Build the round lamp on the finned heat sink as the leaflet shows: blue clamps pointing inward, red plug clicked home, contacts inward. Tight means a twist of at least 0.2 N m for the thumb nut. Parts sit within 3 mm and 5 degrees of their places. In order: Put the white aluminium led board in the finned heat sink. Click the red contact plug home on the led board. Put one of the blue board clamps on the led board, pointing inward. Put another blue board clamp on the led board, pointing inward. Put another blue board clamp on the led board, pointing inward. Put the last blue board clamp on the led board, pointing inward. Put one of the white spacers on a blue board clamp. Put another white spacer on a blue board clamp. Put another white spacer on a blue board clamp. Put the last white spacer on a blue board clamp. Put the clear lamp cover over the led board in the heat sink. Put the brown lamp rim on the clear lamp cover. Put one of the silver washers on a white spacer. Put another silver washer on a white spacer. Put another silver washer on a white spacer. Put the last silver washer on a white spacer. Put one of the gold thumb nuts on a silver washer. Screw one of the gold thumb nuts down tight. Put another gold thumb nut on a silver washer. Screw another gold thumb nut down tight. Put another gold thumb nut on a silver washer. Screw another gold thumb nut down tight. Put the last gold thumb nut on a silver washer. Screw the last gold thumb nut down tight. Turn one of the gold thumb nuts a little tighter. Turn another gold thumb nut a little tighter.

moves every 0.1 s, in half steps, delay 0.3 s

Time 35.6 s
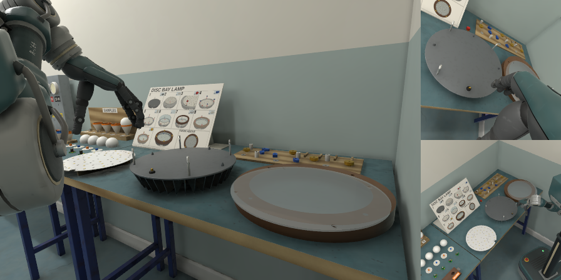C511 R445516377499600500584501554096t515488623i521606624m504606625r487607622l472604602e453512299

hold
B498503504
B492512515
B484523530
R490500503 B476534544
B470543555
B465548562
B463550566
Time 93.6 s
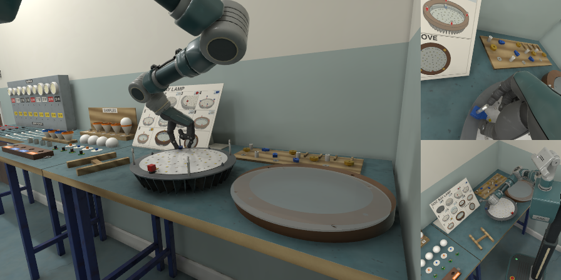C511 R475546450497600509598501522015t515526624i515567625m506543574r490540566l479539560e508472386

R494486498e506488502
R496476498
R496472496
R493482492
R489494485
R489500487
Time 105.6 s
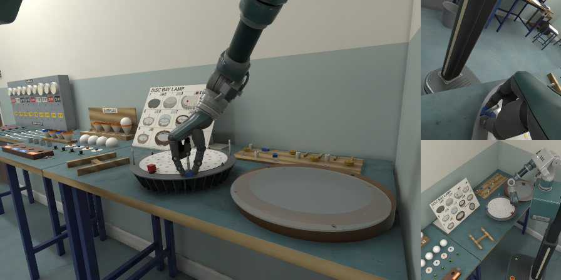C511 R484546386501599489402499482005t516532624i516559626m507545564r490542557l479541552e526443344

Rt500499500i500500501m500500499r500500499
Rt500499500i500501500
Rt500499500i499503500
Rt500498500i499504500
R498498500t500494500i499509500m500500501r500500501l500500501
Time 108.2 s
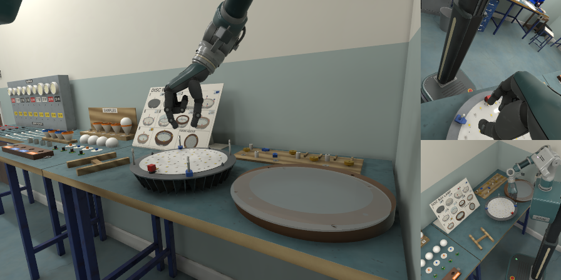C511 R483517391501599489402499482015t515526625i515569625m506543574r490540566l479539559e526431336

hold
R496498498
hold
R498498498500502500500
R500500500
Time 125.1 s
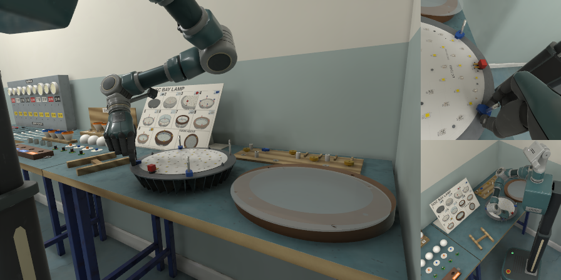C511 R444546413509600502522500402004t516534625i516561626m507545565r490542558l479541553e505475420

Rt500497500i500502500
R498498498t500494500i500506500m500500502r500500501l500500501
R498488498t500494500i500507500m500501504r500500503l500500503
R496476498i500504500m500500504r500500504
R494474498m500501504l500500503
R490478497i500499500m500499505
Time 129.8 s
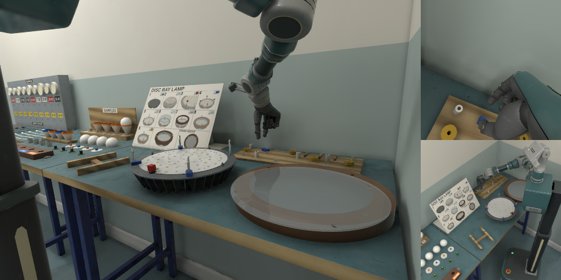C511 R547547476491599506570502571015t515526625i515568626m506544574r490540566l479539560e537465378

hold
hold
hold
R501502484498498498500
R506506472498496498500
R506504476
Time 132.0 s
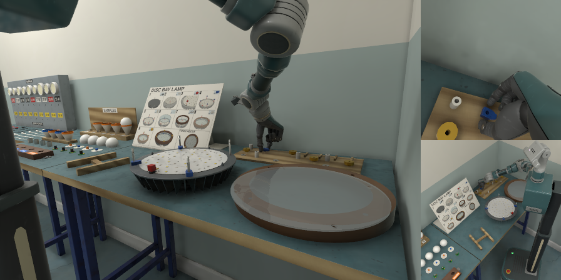C511 R548557472492599507576502565014t515527625i515567626m506544574r490540566l479539560e534471379

Rt500504500i501494500
Rt500501499i500497499
Rt501505498i501493498m500500499l500500499
R496498498t501510497i501489496m501500497r500500497l500500497
R494486496500494500500t501513496i502488496e508486499
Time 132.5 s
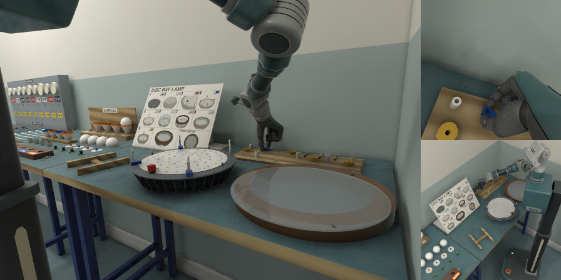C511 R548557472492599506576502565004t515533625i516562626m506544574r490540566l479539560e534470378

R493474492500486500500m500500497r500500497
R489470483500464500500m500500497r500500497l501501498
R481478477500442500500m500500497l501501498
R480482475502438500500m500500497r500500497l501501498
R481486479502446502500m500500497r500500497l500500498e518454493
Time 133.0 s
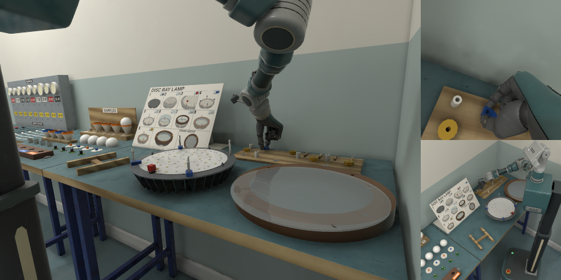C511 R547554471491599505571503571003t515534624i516560625m506544571r490540563l479540557e537466376

R481486481500450502500e518448507
R485486481500452500500m500500497r500501497l500500498e513454509
R485486481502456500500
R485488481502460500500m500500497l500501498
R483490481500460500500
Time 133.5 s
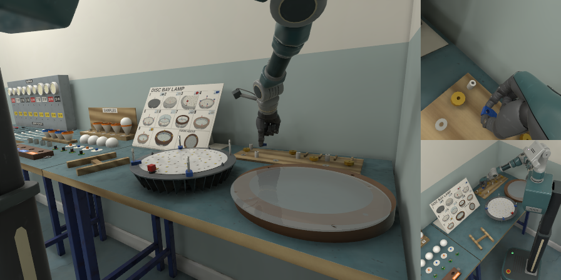C511 R543550465488599500526503596003t515534624i516560625m507544567r491540559l479540553e542454374

R481488483500456502500m500501498r499501499
R477484479500444502500
R474480474502432502500
R470478470502424502500t502511496r500502499
R468478468502416500500e495512520
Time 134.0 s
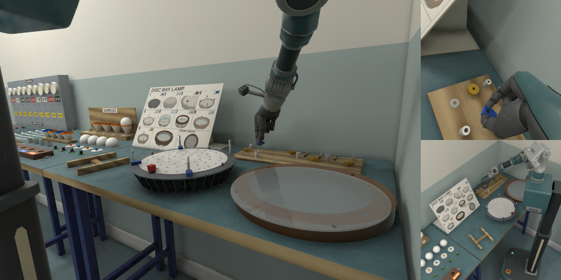C511 R539547460488599495481502598003t515534624i516560625m507545563r490541556l478541551e542454371

R468478466502412500500e494510530
R470478466502410502500e492508538
R470478464500410502500
R470478462500412500500
R468478462500412500500
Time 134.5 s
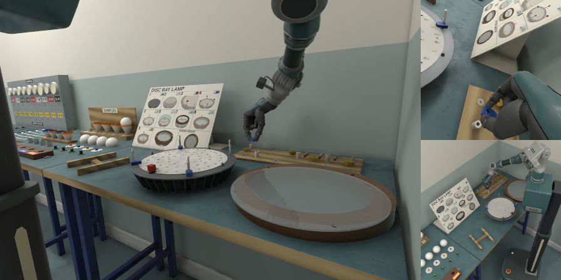C511 R533542452491599491423500564004t515534624i516560625m507545563r490543556l478541551e541456375

R470478462500410500500
R470478462500410500500
R470478462502410498500
R470480462502410498500e497492520
R472480462500412498500e499488520
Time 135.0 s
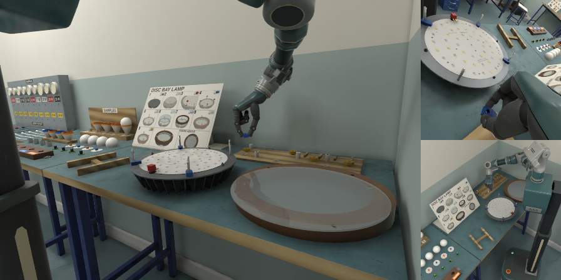C511 R526536443498599488401497487004t515534624i516560625m507545563r490543556l478541551e539457383

R472478462500412498500e499490514
R472478462500412500500e499494508
R472478462500412500500e502490504
R472478462500412500500
R474486466500422500500
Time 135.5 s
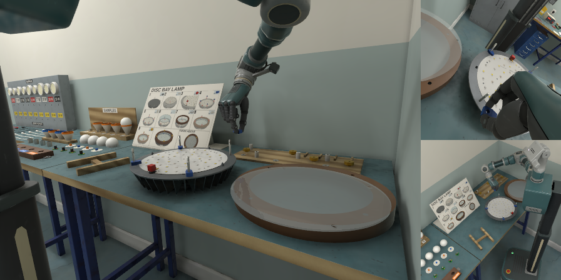C511 R519530433506600493442498418004t515534624i516560625m507545563r490543556l478541551e539454385

R480498473500436500500
R487512481500458500500
R493526490500480500500
R494524498500494500500
R498512498
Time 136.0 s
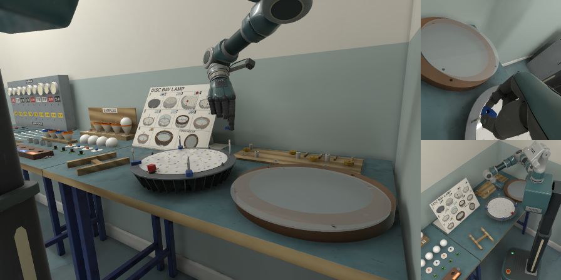C511 R513527425508600499509498400004t515534624i516560625m507545563r490543556l478541551e540453385

R498502498
hold
hold
R496506502502498498500
R494516508502494496500
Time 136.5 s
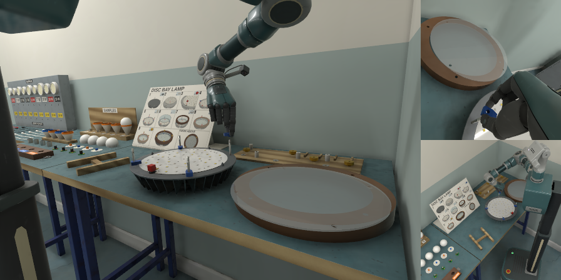C511 R513531424508600499514498401004t515534624i516560625m507545563r490543556l478541551e539455385

R493520510
R496518506
R498512500
R498504498500498500500
hold
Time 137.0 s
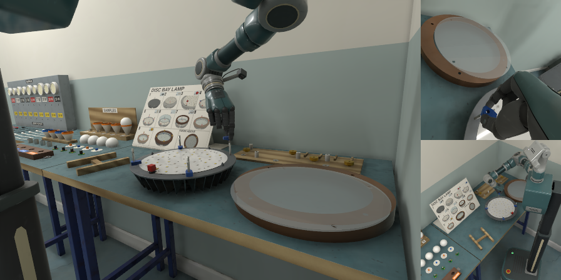C511 R512535426509600500516499401004t515534624i516560625m507545563r490543556l478541551e538457387

hold
R498522498t501510498
R498544498502498498500t501508498i501491497
R498550498502496498500t501507499i501492498
R498540498t501507498i500493498m500500501r500500501
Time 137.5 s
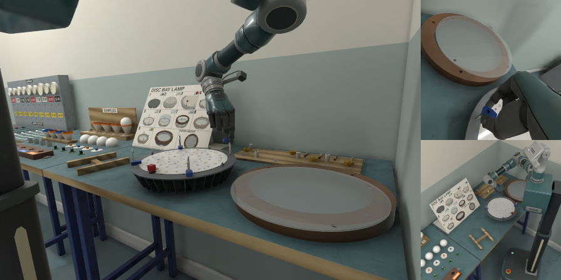C511 R512538426509600500517499402004t515534624i516560625m507545563r490543556l478541551e537458388

R496524498500498500500t501506498i500494498l500500501
Ri501494498m500499502r500499502
Rt501506499m500499502
Ri501495499l501499501
Rt500504499i500496499
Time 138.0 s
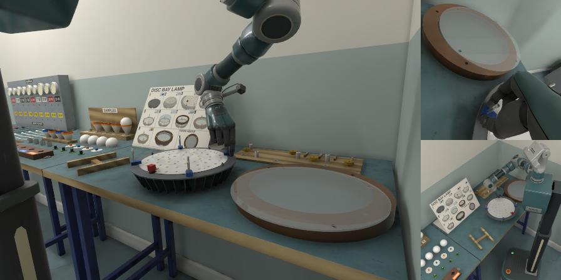C511 R512546426510599501520499402004t516533624i516560625m507545564r490543557l478541552e535462389

Rt500501500i500498500l500501500
Rt500499500i500500499m500500499l500501499
Rt500498500i500501500r500500499
Rt500498500i500502500
Rt500496500i500502500
R498498498t500493500i499506500m500500502r500500501l500499501
R492484498t500492500i499508500m500500505r500499504l500498504
R486468497t499492500i499507500m500500504l500499503
R474470494t500498500i500502500m500498504
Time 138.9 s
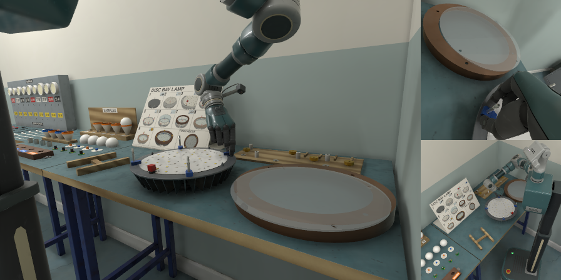C511 R512546426510599501520499402008t515530624i516563625m507544564r490542557l478541552e535462389

R466484492i500499500m500498504r500498503l501498503
R474494494t500502500r500498503l501498503
R488498497r500499503
Rm499501502r500500502l500500502
hold
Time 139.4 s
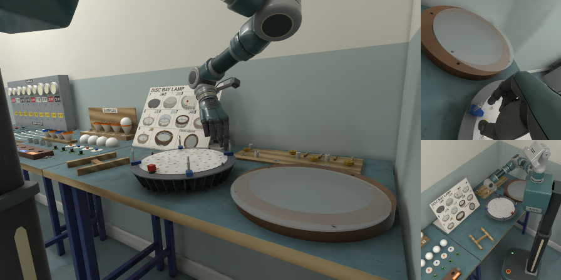C511 R507541425510599501520499402015t515525624i515568625m507542571r490539563l479538557e536461389

R498496498r500500502
R498484498m500501501r500501501l500501501
R498472500m500501501r500501501
R498470500
R498474498e506484500
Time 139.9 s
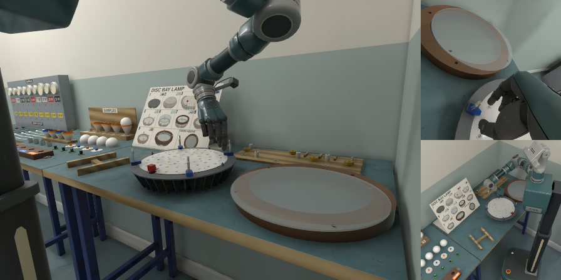C511 R506540425510600501520499402015t515526624i515568625m506543573r490540566l478538559e536460389

R498484498m500500501
hold
hold
hold
Rt500496501i500505501m500500504
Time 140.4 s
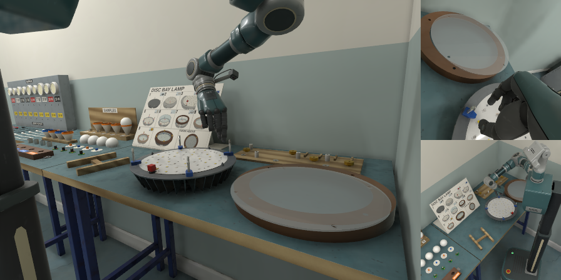C511 R506535425510599501520499402015t515526624i515568625m506543574r490540566l478539560e537458389

Rt499485502i501516502m499506522
Rt500472501i504528501m498529544
Rt500468498i508530498m499552545
Rt501476497i507522497m501557528
Ri505511497m502535507
Ri502504499m502517500
hold
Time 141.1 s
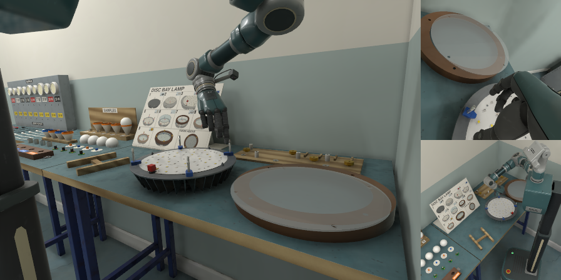C511 R506535425510599501520499402078t515496625i520599626m504579623r490540566l478539560e537458389

R498496500t500502500i500493501m500496500
R498476500t500507501i500488501m500488500
R498454500500504500500t499513501i500488501e510472497
R502444504500516500500t499515501i500488500m500488500e512462499
R509448511500528502500t500513500i500488500m500488500e510468495
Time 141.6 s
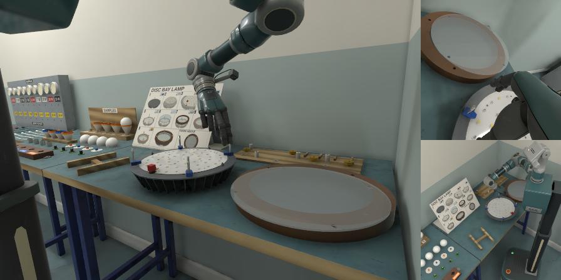C511 R506534425510599501520499402096t516490623i523601625m506602625r490540566l478539560e537457389

R519470519500548504500t500512500i500489500m500488500
R528494528500566504500t500512500i500488500m500488500
R534514534500578504500t500512500i500488500m500488500
R536522536502586504500t500510500i500488500m500488500
R538526536504588504500t500509500i500495500m500495500
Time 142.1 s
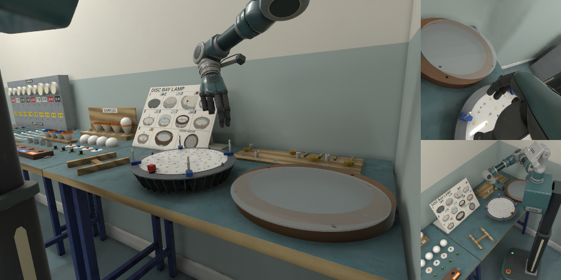C511 R510523428508600498492499400058t515509624i523583625m506583625r490540566l478539560e539451388

R538526536504588502500t500508500i500495500m500495500
R538526536504586502500t500501499m500498499
R538526536504586502500t500502499i500495499m500495499r500500497l501500498
R538528534506588500500t500499500i500499500m500499500r499500500l501500500
R538528534506588500500t500505500i500498500m500499500r500500499l500500499
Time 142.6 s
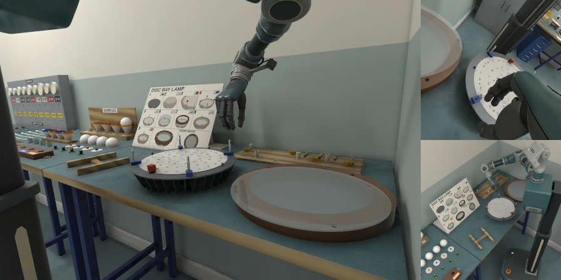C511 R520530438503600495422499437031t515524625i523570626m506570625r490540566l478539560e540454385

R538526534506586500500i500499500r500500498l500500498
R536524536504584498500t500499500i501500500r500500501l500500501e505498478
R532524534504578498500t500499500i500501500
R526522528504568498500t500499500
R515524515504544498500
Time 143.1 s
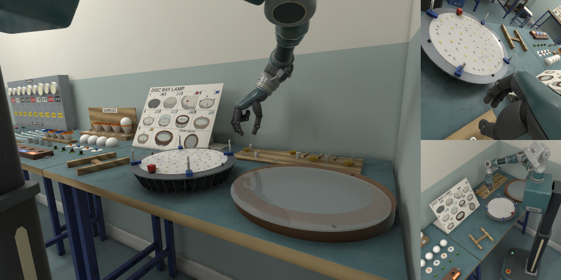C511 R531538449499600497401499513024t515527624i523566625m506567625r490540564l479539558e541455378

R506526506502522498500
R500518502502508498500
hold
hold
hold
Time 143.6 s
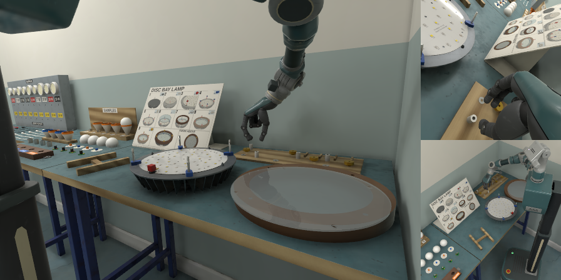C511 R536545454499600499416500555026t515526624i523567625m506567625r490540566l479539560e541457375

hold
hold
R498514496
R499528492
R499534492498502500500
R502532494
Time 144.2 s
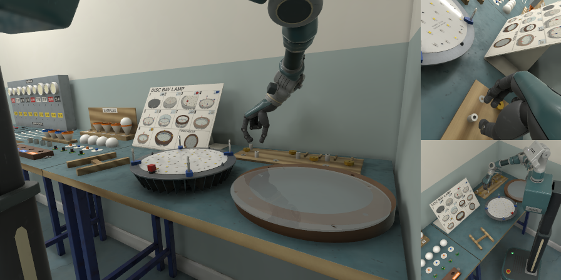C511 R536546454499600500416499554026t515526624i523567625m506567625r490540566l479539560e540457376

R498530496
R498524496
R498512498
hold
hold
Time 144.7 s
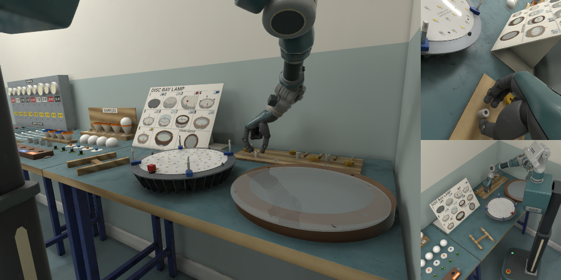C511 R537555453499600499417500555026t515526624i523567625m506567625r490540566l479539560e538462378

hold
Rt500504500i500495500m500496500
hold
Ri500495500
Rt500503500i500495500m500496500
Rt500503500i500495500m500496500
Rt500503500i500495500m500496500
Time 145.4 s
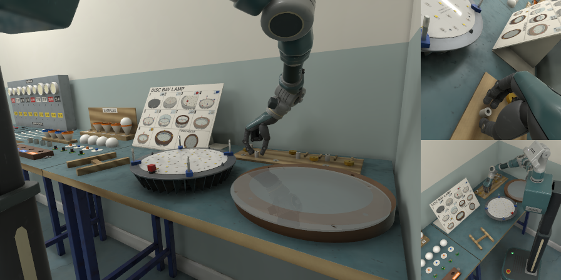C511 R537555453499600499417500555019t515529624i523562625m506564625r490540566l479539560e538463378

Rt500503500i500495500m500496500
Rt500503500i500495500m500496500
Rt500499500i500497499m500496500
R498496498i500500499m500496500
R498474498m500496500
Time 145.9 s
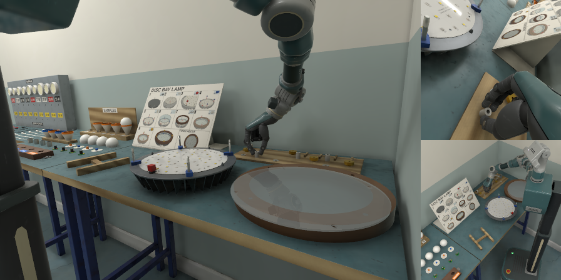C511 R537555453499600499417500555010t515532624i524557626m506558625r490540566l479539560e538463378

R492452498500496500500i500501500m500495500
R467446486500482500500t500503500i500499500m500500499
R436454472500466500500t500507499i499497500m500499499r500500498l500500498
R408464458500452500500t500505499i499498499m500501499r500500497e511472489
R393472451500440500500t500505499i499497499m500498499l501500497e506480494
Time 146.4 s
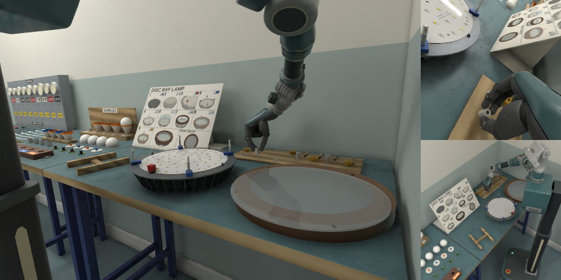C511 R536549453500600499415500553009t515531624i524556625m506553625r490540566l479539560e540458375

R385476449500436500500r500500497
R385478447500436500500t501505499i500496499m500497499r500500497l501501498
R385476447500434500500t501506498l500500498
R385476449498434500500t501507498i499496499r500500497l500500498
R383478449498436500500t500508498m499497499l500500498
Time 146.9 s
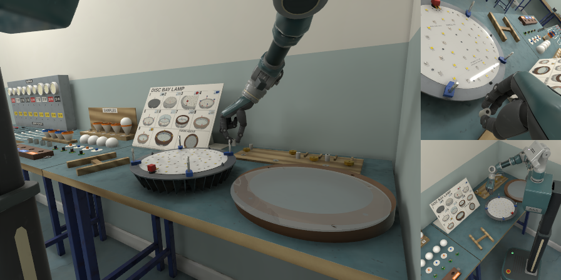C511 R510540441500600500400500506007t515533624i523556625m506553624r490540562l479539557e542454372

R383478449498436500500i499495498m499496499r500501497l501501498e487518541
R385476447498436500500l500501498e483520553
R385476447498436502500
R385478447500436502500
R387478449500436500500t501508498r500501499l500501498
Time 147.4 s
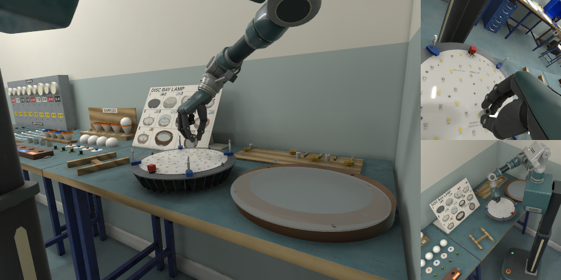C511 R480534426501600500415500447005t515534624i524555625m506553625r490541558l479540553e539458382

R395478453498442500500
R408484460498450500500
R440500472500466500500r499501499
R469514484500482500500
R489512491
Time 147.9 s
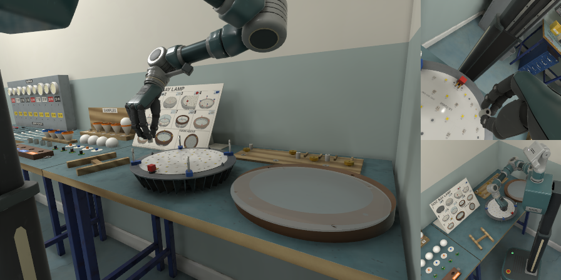C511 R451528413500600499457499410005t515534624i524554625m506552625r490542557l478541551e526468402

R496504496
hold
hold
R494504508498500504500
R491510515498500506500
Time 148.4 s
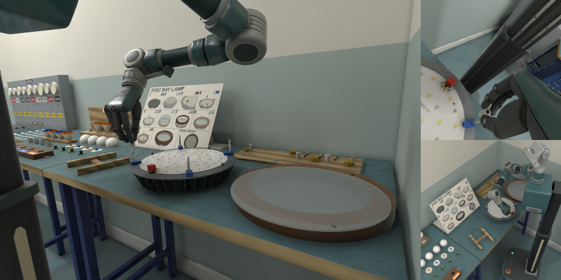C511 R445530410500600499469499405005t515534624i524555625m506552625r490542556l478542551e523471405

R493514512e496500506
R498516504
R498510500500500500500
hold
hold
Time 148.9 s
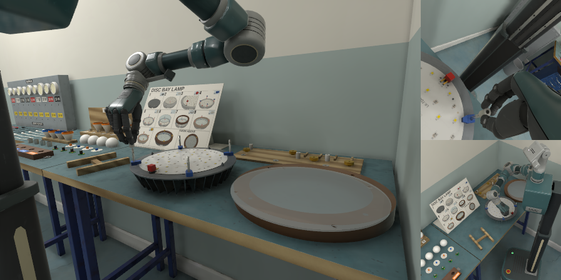C511 R444532413497600498469497405005t515534624i524555625m506552625r490542556l478542551e522472406

hold
R498518498
R500536498
R500540498
R498534498
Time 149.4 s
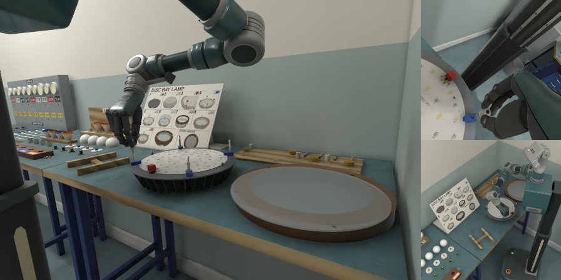C511 R444534413497600498469497405005t515534624i524555625m506552625r490542556l478542551e521472406

R498520498
R498506498
hold
hold
Rt500504499i499498499m500499499
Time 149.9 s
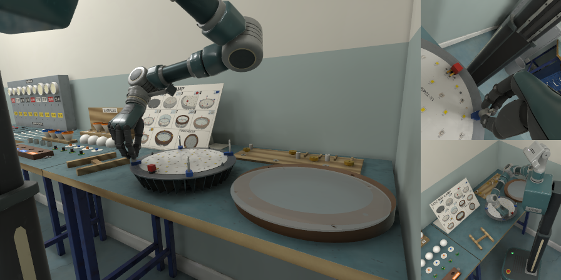C511 R445541412497600498469497405005t515534624i524554625m506553625r490542556l478542551e520475405

Rt499500500i500499500m500499500
Rt500499500i500501500m500501500
Rt500498500i500502500m500502500
Rt500498500i500503500m500503500
R498498500t500497500i500503500m500503500
R498484498t500492500i500509500m500512500r500499502l500499503
R498466498t500495500i500509500r500498506
R500454498500502500500l501498506
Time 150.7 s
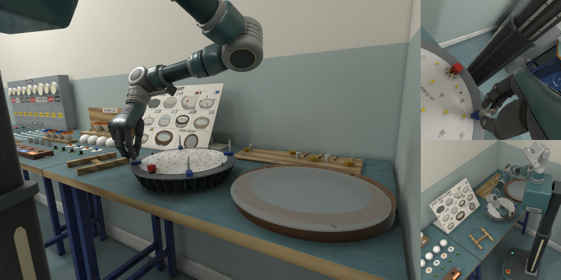C511 R445541413497600498469497405011t515531625i524558625m506556625r490542556l478542551e520475405

R510450501500510500500t501500500r500499503l500499504
R548464503500532500500r500500502l500500503
R586484505500556500500r500500502l500500502
R612496507500570500500
R620498508500576498500r500500502l501500502
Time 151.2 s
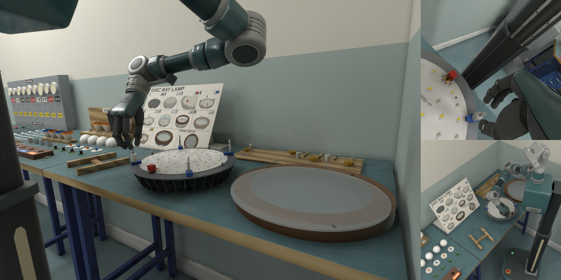C511 R447531413497600498463497407026t515526624i524567625m506567625r490540562l478539556e527469401

R620498510500578498500r500500502e554418381
R620496512500578498500l501500501
R620496512500578498500
R620498510500578500500r500500501
R622498508500578500500
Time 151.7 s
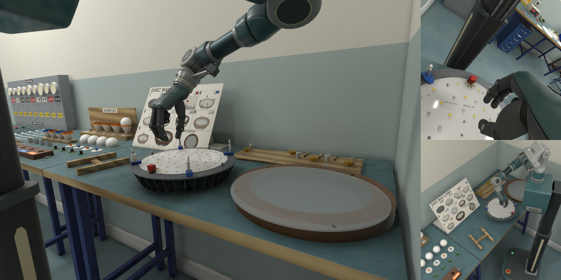C511 R478530416497600499413497451026t515526625i524567625m506567625r490540565l479540559e543450369

R622496510500578498500
R622496510500578498500
R620496510500578498500
R620496508500578498500
R620496510500576498500
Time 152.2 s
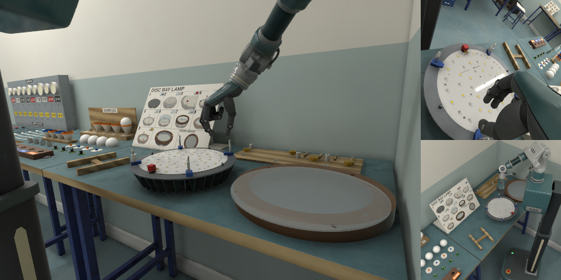C511 R511530419498600500402498522026t515526625i524567625m506567625r490540566l479539559e545434350

R615500513500572498500
R609506521500568500500
R596512532500560500500
R583520543500550498500
R571528557500540498500
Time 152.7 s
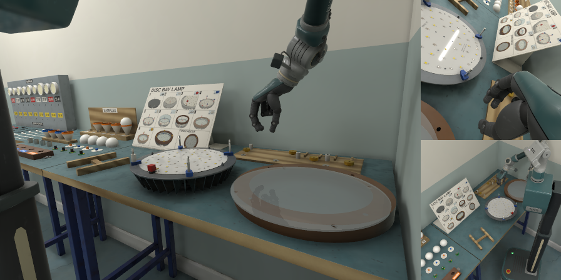C511 R544530423499600500440500580026t515526625i524567625m506567625r490540566l479539559e544429345

R560536566500530500500
R544540571500520500500
R530540568500510498500
R516532557500504498500e494550562
R505522542e493532550
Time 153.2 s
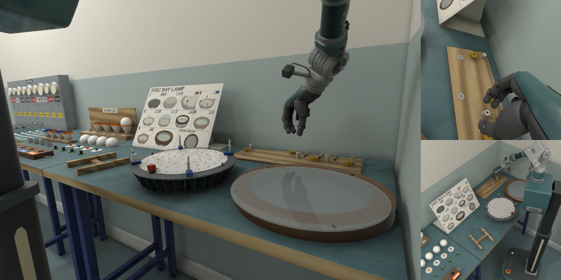C511 R565537436499600499476500597026t515526625i524567625m506567625r490540566l479539559e545442356

R501510522
hold
hold
hold
R497514490
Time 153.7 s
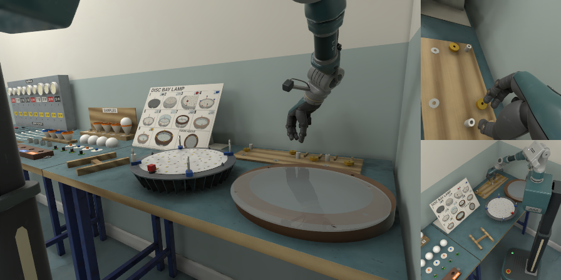C511 R569544448499600499479501598026t515526625i524567625m506567625r490540566l479539559e544449366

R495528482498500498500
R495536480
R495534484
R495532492
R496526496
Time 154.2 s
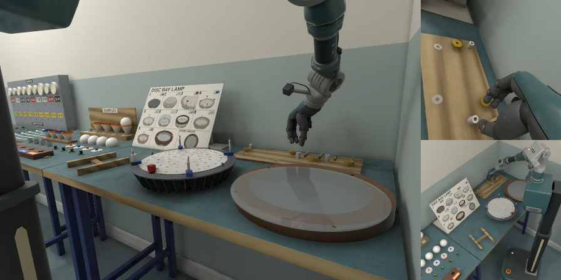C511 R569548445500600499480501598026t515526625i524567625m506567625r490540566l479539559e543451366

R498514498
hold
hold
hold
hold
